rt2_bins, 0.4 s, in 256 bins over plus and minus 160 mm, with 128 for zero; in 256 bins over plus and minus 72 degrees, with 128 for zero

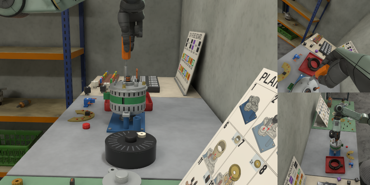R 623 -129 255, 0 0 -100, 52 85 0, 23, tips 19 34 149, 31 78 150, 8 75 150, -13 49 80. Base. Camera 238 -950 323, 45 86 -25, 89 -46 2

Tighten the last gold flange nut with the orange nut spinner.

0 128 128 128 128 128 73 247 129 141 124 127 122 126 128 124 126 128 128 125 128 128 128
